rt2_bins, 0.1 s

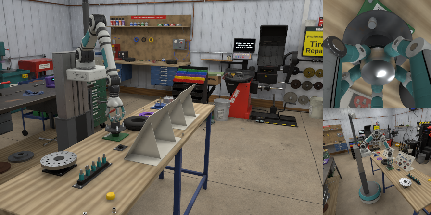R 474 -254 126, 0 1 -100, 31 95 1, 42, tips 0 -28 145, 28 -9 146, 17 25 145, -17 23 145, -26 -8 146. Base. Camera 1415 -1658 670, -39 88 -27, 91 40 1

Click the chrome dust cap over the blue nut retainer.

0 128 128 128 128 128 128 195 128 121 131 138 124 133 134 137 133 122 137 133 118 125 133 128 128 128
